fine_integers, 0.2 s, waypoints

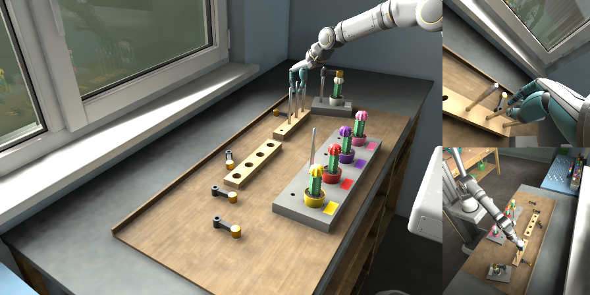R 617 -202 140, 0 0 -100, 96 -26 0, 2, tips 13 31 104, 20 47 106, 5 44 105. Base. Camera 149 877 615, 51 -69 -52, -82 -57 -5
61689,-20223,14029,-24963,-19060,17,175,1277,3098,10433,1980,4713,10576,505,4352,10489,0,0,0

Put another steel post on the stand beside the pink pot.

59987,-19549,18970,-25886,-17798,7,0,1380,3595,10334,1883,4256,10429,504,4170,10399,3,-13,0
